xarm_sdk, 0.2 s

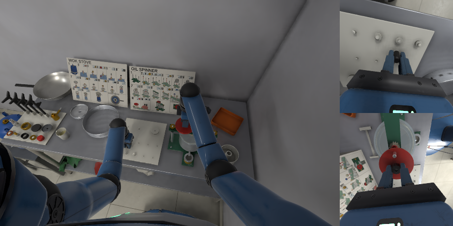R 560 15 244, 0 0 -100, -100 -8 0, 24. L 476 335 33, -1 0 -100, 1 100 0, 18. Base. Camera 104 13 951, 58 10 -81, 17 -98 0
right.set_servo_cartesian([560.3, 15.0, 243.9, 179.9, 0.2, -85.6])
right.set_gripper_position(217)
left.set_servo_cartesian([475.5, 334.6, 33.2, 180.0, -0.4, 179.6])
left.set_gripper_position(162)
base.move(0.0, 0.0, 0.0)

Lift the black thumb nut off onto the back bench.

right.set_servo_cartesian([559.9, 14.1, 246.5, 179.8, -0.3, -58.1])
right.set_gripper_position(0)
left.set_servo_cartesian([474.9, 334.4, 33.6, 180.1, -0.4, 179.5])
left.set_gripper_position(2)
base.move(-0.1, 0.1, 0.0)
